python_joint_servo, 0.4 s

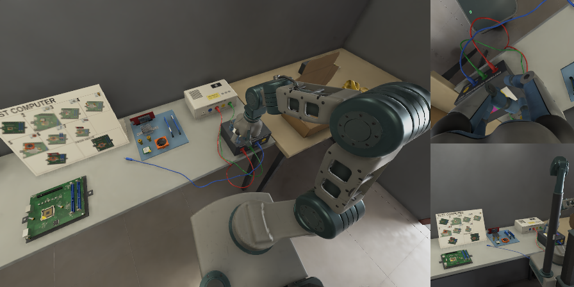R joints 99 -110 9 117 -2 46 -8, 392 -89 135, 13 5 -99, 93 34 14, 22, tips 0 28 121, 18 0 157, 0 69 163, -18 0 157. Torso joints 570. Base. Camera 8 143 730, 54 -16 -82, -28 -96 0
arm.servo_j([1.732, -1.916, 0.163, 2.041, -0.031, 0.798, -0.141])
arm.gripper.move(0.022)
arm.move_thumb(0.000, 0.028, 0.121)
arm.move_index(0.018, 0.000, 0.157)
arm.move_middle(0.000, 0.069, 0.163)
arm.move_ring(-0.018, 0.000, 0.157)
torso.move(0.570)
base.move(0.000, 0.000, 0.000)

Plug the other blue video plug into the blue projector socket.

arm.servo_j([1.542, -1.966, 0.225, 1.954, -0.003, 0.860, -0.035])
arm.gripper.move(0.013)
arm.move_middle(0.000, 0.059, 0.162)
arm.move_ring(-0.017, 0.000, 0.157)
